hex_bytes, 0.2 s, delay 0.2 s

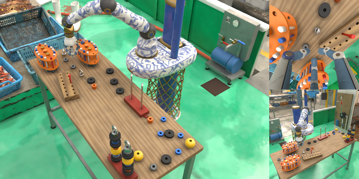R -424 1153 1655, 0 100 0, -73 0 -68, 27, tips 0 -21 146, 19 11 146, -18 11 146. Base. Camera 1326, 1 67 74, 100 -1 0

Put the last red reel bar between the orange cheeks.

993994851800800800CFA800800800800800800800800800800800800
